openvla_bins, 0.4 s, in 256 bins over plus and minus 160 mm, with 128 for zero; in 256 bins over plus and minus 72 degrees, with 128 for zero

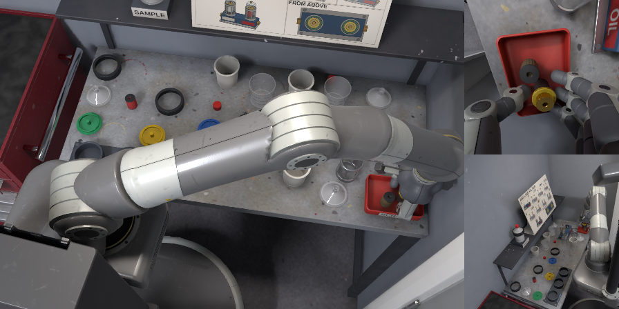R 428 100 1237, 6 35 93, 31 -89 32, 38, tips 0 -29 176, 30 23 177, 0 32 179, -30 24 177. Base. Camera 1199, -1 -44 -90

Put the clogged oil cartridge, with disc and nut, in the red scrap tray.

128 125 122 128 128 128 75 128 128 128 128 129 128 128 127 128 128 128 128 128 128 128
